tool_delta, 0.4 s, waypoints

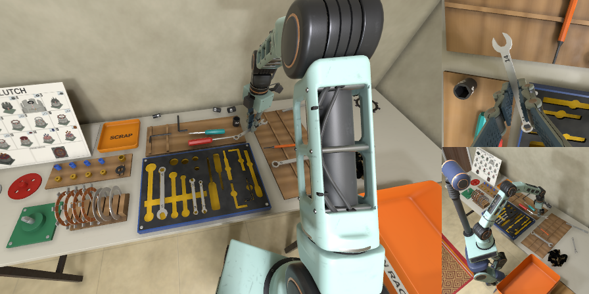R 129 587 556, 0 100 1, 58 1 -82, 12. Base. Camera 680, 0 80 61, 100 0 0

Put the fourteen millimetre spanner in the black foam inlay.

R359516498499499447488 B500500500
